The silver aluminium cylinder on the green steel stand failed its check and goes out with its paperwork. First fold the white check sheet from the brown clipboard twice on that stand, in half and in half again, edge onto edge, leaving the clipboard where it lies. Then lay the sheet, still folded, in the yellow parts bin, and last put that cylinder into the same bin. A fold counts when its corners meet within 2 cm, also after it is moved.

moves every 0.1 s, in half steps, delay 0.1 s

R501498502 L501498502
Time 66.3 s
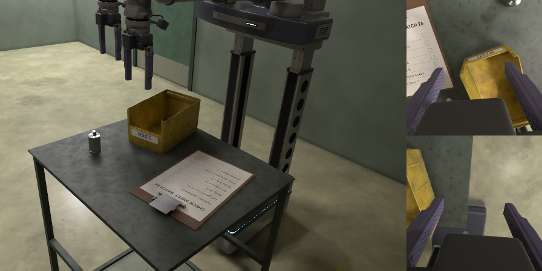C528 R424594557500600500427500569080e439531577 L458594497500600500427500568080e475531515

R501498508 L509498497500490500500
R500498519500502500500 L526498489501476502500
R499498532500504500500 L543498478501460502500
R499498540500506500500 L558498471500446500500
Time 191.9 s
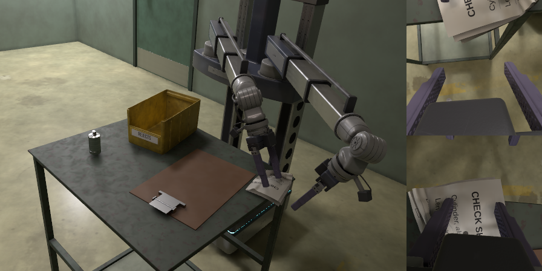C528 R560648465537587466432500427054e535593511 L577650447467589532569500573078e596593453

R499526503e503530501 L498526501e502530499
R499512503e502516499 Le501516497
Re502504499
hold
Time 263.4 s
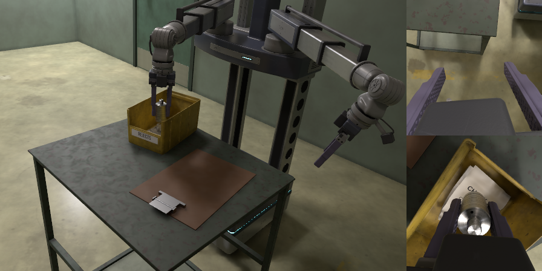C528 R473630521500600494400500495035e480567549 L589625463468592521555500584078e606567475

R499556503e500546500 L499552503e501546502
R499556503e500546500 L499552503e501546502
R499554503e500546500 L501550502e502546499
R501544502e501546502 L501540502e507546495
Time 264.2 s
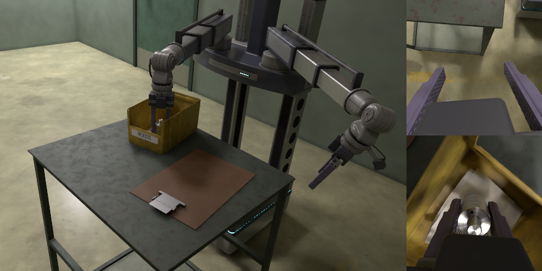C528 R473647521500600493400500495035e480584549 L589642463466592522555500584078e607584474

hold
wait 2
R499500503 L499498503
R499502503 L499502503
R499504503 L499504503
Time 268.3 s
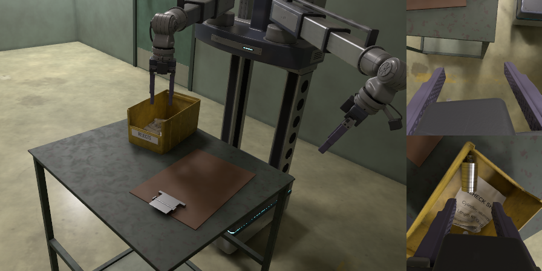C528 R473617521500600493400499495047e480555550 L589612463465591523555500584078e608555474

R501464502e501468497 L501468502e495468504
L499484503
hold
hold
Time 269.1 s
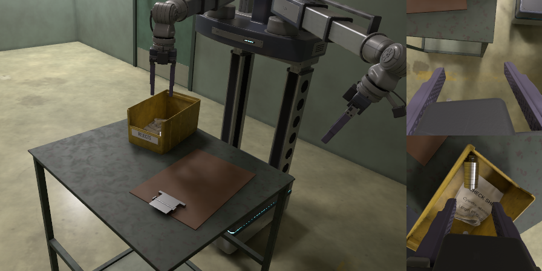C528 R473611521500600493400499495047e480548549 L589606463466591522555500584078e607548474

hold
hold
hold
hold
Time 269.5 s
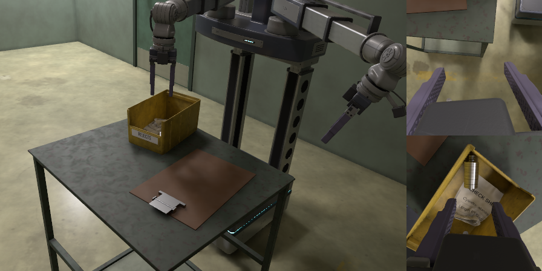C528 R473611521500600493400500495047e480548549 L589606463466591522555500584078e607548474

done
